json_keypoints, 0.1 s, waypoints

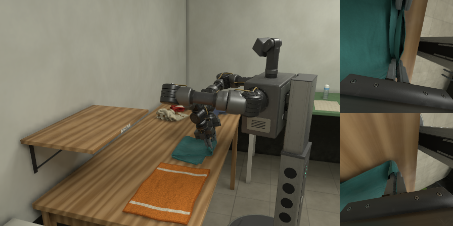R 367 -10 42, -36 28 -89, -92 -26 29, 5. L 335 117 41, -29 -18 -94, -95 -11 31, 6. Base. Camera -342 1556 765, 53 -79 -31, -84 -55 -2
{"right": {"points": [409.8, -43.4, 149.0, 378.2, -6.8, 38.4, 355.0, -13.2, 45.8]}, "left": {"points": [368.9, 139.0, 154.0, 322.5, 115.4, 45.2, 346.9, 118.2, 37.2]}, "base": [0.0, 0.0, 0.000]}

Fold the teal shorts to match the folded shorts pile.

{"right": {"points": [402.9, -44.1, 147.6, 386.0, -4.5, 32.2, 335.0, -18.7, 48.0]}, "left": {"points": [363.5, 139.9, 152.0, 303.2, 115.0, 47.7, 355.1, 120.9, 30.7]}, "base": [0.1, 0.0, -0.001]}
